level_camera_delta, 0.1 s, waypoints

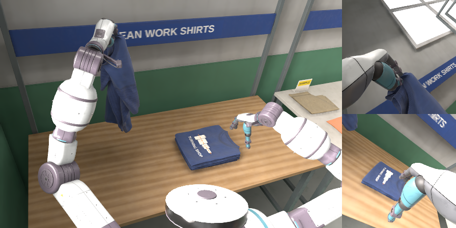R 423 948 1054, 0 100 0, -34 0 94, 119, tips 21 -14 152, 30 130 154, 6 130 155. L -204 498 1127, 7 49 87, -4 87 -49, 1, tips 21 -47 152, 32 -68 155, 6 -68 155. Base. Camera 1262, 5 62 78, 100 -8 0

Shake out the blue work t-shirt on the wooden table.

R500500500 L500500500500500500499t504472488i497520491m501510495 B500500500
